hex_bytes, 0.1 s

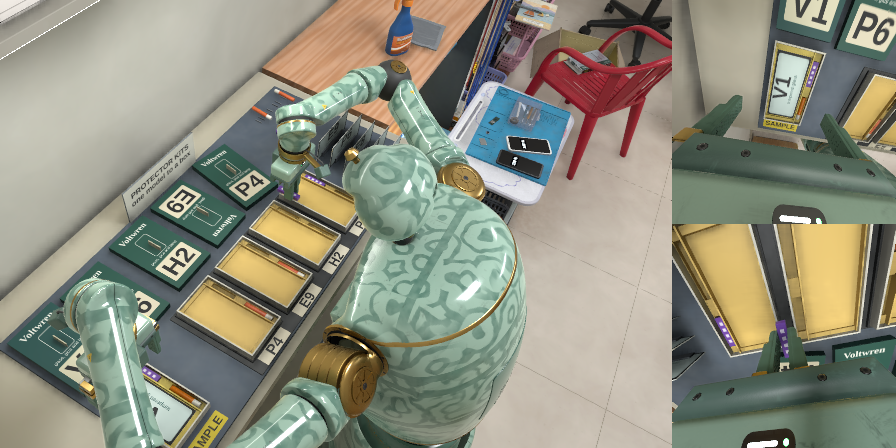R 5 1007 880, 0 100 -1, -49 0 -87, 12. L -238 920 388, 1 100 -1, 50 1 86, 110. Base. Camera 1898, 8 78 62, 99 -11 0

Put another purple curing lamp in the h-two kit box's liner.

835865817800800800EDC800800800800800800000800800800
